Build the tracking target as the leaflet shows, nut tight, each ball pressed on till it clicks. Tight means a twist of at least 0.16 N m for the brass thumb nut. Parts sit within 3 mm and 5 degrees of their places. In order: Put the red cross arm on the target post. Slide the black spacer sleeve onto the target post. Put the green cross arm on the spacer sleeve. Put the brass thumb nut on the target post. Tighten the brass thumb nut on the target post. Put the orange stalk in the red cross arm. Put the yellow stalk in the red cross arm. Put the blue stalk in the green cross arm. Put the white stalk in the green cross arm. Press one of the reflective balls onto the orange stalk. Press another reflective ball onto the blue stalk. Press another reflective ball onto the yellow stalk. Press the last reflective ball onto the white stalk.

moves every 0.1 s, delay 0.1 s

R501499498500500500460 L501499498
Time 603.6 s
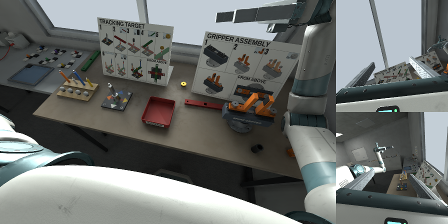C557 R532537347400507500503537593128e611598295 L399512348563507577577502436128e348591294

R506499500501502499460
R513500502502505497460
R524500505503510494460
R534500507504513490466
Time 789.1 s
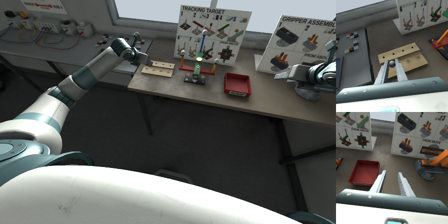C557 R630604361522571567595500469044e657556241 L471624421534571562588500452023e385599329

L559468472500514500500
L559469470500514500500
L559469469500514500500
L558469468500514500500
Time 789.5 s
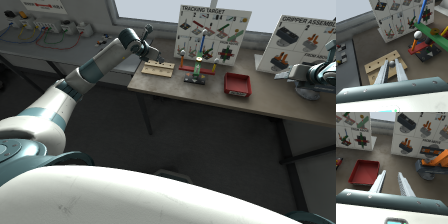C557 R630604361522571567595500469044e657556241 L490613411543571556579501439023e394597336

L557468468500514500500
L557467468499514499500
L556466468499513499500
L556466468500513500500
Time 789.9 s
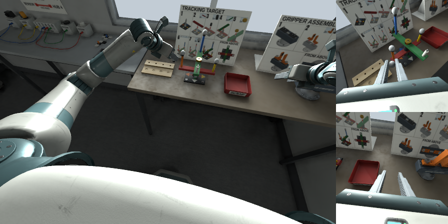C557 R630604361522571567595500469044e657556241 L510603401551571548568500427023e406593342

L555466468500514500500
L552468469500513500500
L548472472500512500500
L538481477500510500500
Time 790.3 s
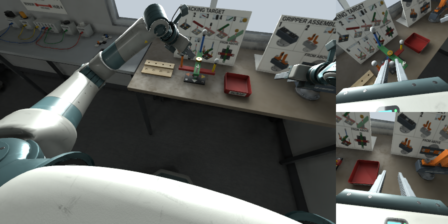C557 R630604361522571567595500469044e657556241 L528592390558571540557500418023e420587348

L528491483500507499500
L515503490500504499500
L506511495
L501511498
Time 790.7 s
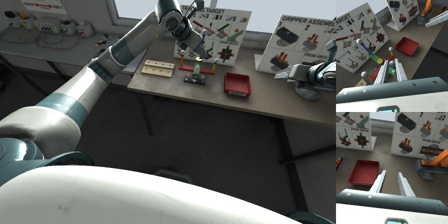C557 R630604361521571567595500469044e657556241 L537590385561571535550500413023e425587349

hold
hold
hold
hold
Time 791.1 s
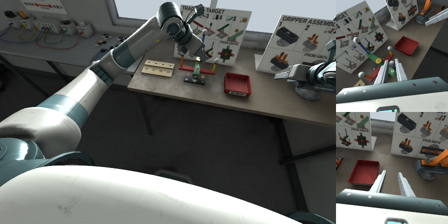C557 R630604361521571567595500469044e657556241 L538592385561571535550500413023e425588348

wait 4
L498499499
L497499499
hold
L498499499
hold
hold
hold
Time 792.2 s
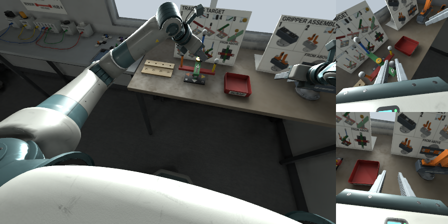C557 R630604361521571567595500469044e657556241 L537592384561571535550500413023e425588348

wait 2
L494503499
L490508499
L490511500
L494512500
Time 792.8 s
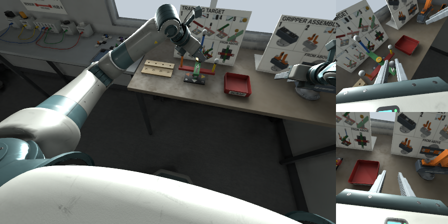C557 R630604361521571567595500469044e657556241 L535594385561571535550500413023e422590347

L497511499
L499510499
L499509499
L499507499
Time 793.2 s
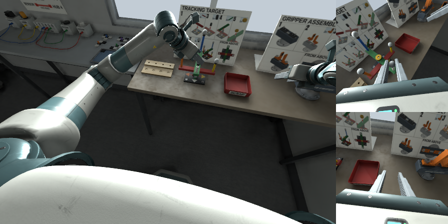C557 R630604361521571567595500469044e657556241 L535598385561571535550500413023e421592347

L498505499
hold
hold
hold
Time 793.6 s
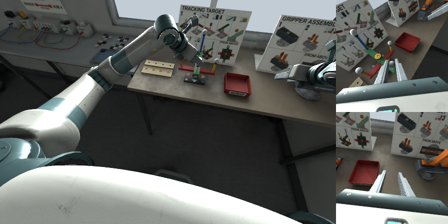C557 R630604361521571567595500469044e657556241 L535600385561571535550500413023e421593346

L499503499
L499507499
L499510499
L499511499
L499512500
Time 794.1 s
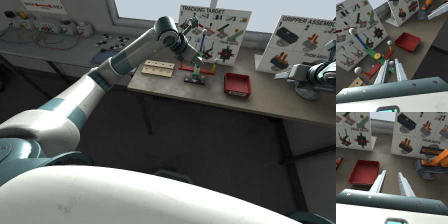C557 R630604361521571567595500469044e657556241 L535601385562570536550500413023e420594345

L499513500
hold
L499510500
L499506500
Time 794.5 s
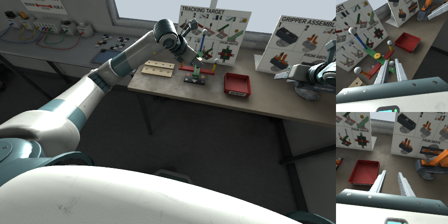C557 R630604361521571567595500469044e657556242 L535602385562569536550501413023e420595345

L499501500
L499498500
L499496500
L499496499
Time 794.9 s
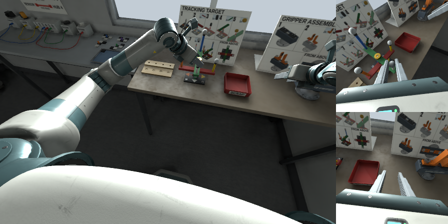C557 R630604361521571567595500469044e657556241 L535601385561571535550500413023e421594346

hold
hold
L499498499
hold
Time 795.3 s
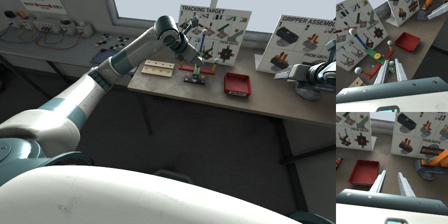C557 R630604361521571567595500469044e657556241 L535600385561571535550500413023e421593346

hold
L499499499500500500528
hold
hold
hold
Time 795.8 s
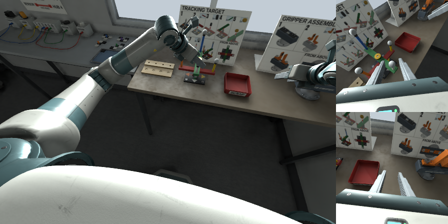C557 R630604361521571567595500469044e657556241 L535600385561571535550500413051e421593346

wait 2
L493492496
L488484493
L482473490
L480467488
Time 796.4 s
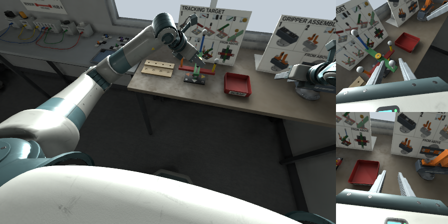C557 R630604361521571567595500469044e657556241 L533597383561571535550500413051e420592346

L480463487
L482463489
L486469491
L490476494
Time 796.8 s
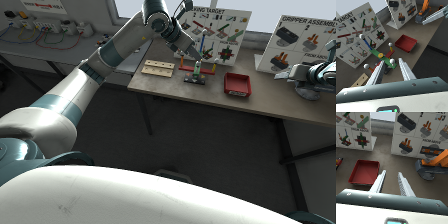C557 R630604361521571567595500469044e657556241 L526584380561571536550501413051e416585348

L494486496
hold
hold
hold
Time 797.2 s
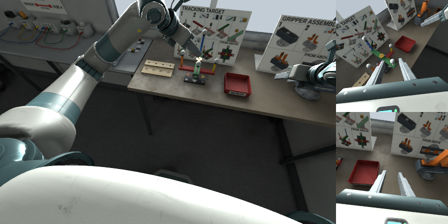C557 R630604361521571567595500469044e657556241 L525581379561571535550500413051e415583349

hold
hold
hold
hold
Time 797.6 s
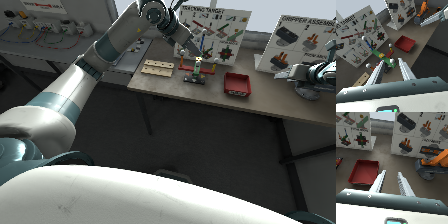C557 R630604361521571567595500469044e657556241 L525581379561571535550500413051e415583349

hold
hold
hold
hold
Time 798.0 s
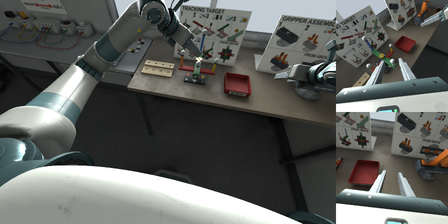C557 R630604361521571567595500469044e657556241 L525581379561571535550500413051e415583349

done
